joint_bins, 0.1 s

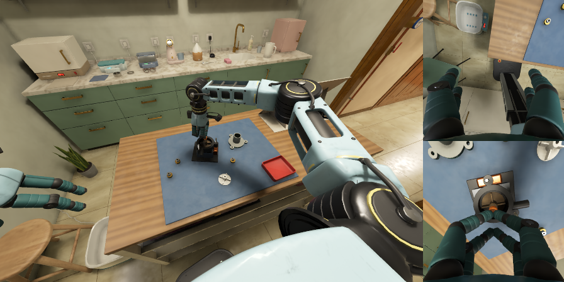R joints 96 38 -103 77 -84 82 80, 561 -219 130, 0 0 -100, -75 67 0, 0, tips 19 -8 128, 19 7 128, -19 5 130, -19 -5 130. L joints 130 63 -104 126 -63 98 -27, 352 213 296, 0 0 -100, 0 -100 0, 112, tips 19 66 131, 19 -66 131, -19 -66 131, -19 66 131. Torso joints 744. Base. Head -28 47. Camera 124 -38 585, 60 -33 -73, -47 -88 0

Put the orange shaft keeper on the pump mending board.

129 128 128 128 128 129 128 0 128 128 128 128 128 128 128 128 128 128 128 128 128 128 128 128 128 128 128 255 128 128 128 128 128 128 128 128 128 128 128 128 128 128 128 128 128 128
